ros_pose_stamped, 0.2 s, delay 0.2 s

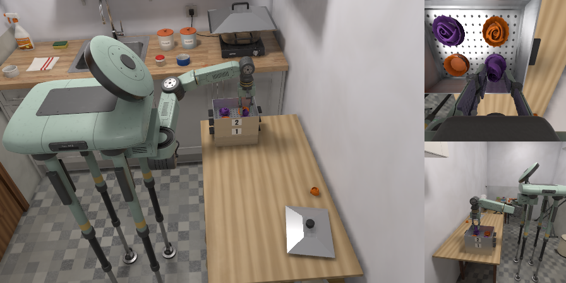R 619 382 323, 0 0 -100, 100 1 0, 35. Base. Camera 428 -971 1311, 1 75 -66, 100 -5 -4
pose: {position: {x: 0.6190, y: 0.3817, z: 0.3232}, orientation: {x: 0.704, y: 0.710, z: 0.000, w: 0.002}}
gripper: {position: 0.0347}
base: {forward: 0.0000, left: 0.0000, turn_left: 0.000}

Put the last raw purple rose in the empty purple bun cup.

pose: {position: {x: 0.6188, y: 0.3816, z: 0.2910}, orientation: {x: 0.704, y: 0.710, z: 0.000, w: 0.002}}
gripper: {position: 0.0326}
base: {forward: 0.0000, left: 0.0002, turn_left: 0.000}
